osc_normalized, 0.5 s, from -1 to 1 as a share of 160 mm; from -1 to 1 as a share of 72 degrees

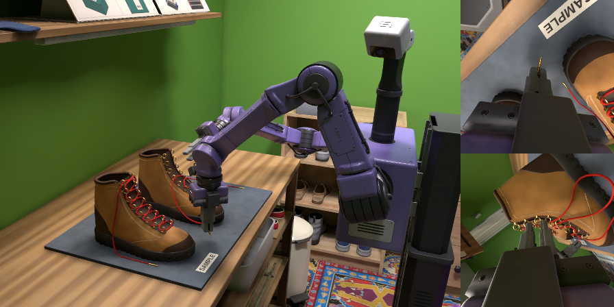R 614 17 176, 43 80 -42, -48 -20 -85, 12. L 465 230 62, 1 1 -100, 76 65 2, 3. Base. Camera 58 1267 671, 30 -89 -34, -94 -33 4

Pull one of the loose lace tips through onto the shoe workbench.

[0.000, 0.000, 0.000, 0.000, 0.000, 0.000, 0.74, 0.017, -0.023, 0.243, 0.076, -0.058, -0.633, 1.00, 0.000, 0.000, 0.000]
